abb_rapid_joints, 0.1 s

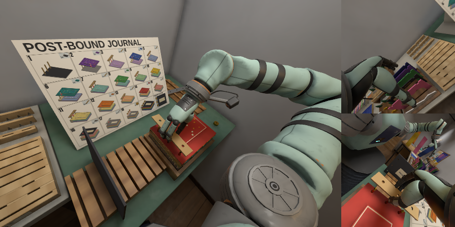R joints 98 124 -70 139 -49 74 99, 320 -246 142, -7 10 -99, 4 99 10, 23, tips 13 21 105, 17 57 105, 4 57 105. L joints 91 105 -31 134 131 -105 92, 431 270 233, 0 0 -100, -100 0 0, 81, tips 13 10 103, 18 -89 104, 3 -90 105. Torso joints 111. Base. Head -44 32. Camera 222 -63 412, 41 -59 -69, -66 -72 22
T_ROB_R: MoveAbsJ [97.7,124.3,-69.8,139.0,-49.2,73.7,99.3], vmax, fine, tool0;
T_ROB_R: g_MoveTo 23.0;
T_ROB_R: Set_thumb [12.6,21.3,104.6];
T_ROB_R: Set_index [17.4,56.8,105.1];
T_ROB_R: Set_middle [3.5,57.1,105.3];
T_ROB_L: MoveAbsJ [91.4,105.1,-31.1,133.6,131.4,-105.2,92.4], vmax, fine, tool0;
T_ROB_L: g_MoveTo 80.6;
T_ROB_L: Set_thumb [12.7,10.3,103.3];
T_ROB_L: Set_index [17.8,-89.0,104.3];
T_ROB_L: Set_middle [3.4,-89.5,105.2];
Set_torso [110.9];
Set_base [0.0,0.0,0.0];
Set_head [-44.2,31.5];

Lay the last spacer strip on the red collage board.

T_ROB_R: MoveAbsJ [97.8,123.4,-69.8,139.0,-48.6,73.9,98.4], vmax, fine, tool0;
T_ROB_R: g_MoveTo 8.3;
T_ROB_R: Set_thumb [13.9,35.9,101.4];
T_ROB_R: Set_index [16.9,47.2,103.2];
T_ROB_R: Set_middle [3.7,51.0,102.9];
T_ROB_L: MoveAbsJ [91.4,105.2,-31.1,133.6,131.4,-105.2,92.4], vmax, fine, tool0;
Set_base [0.1,0.1,0.0];
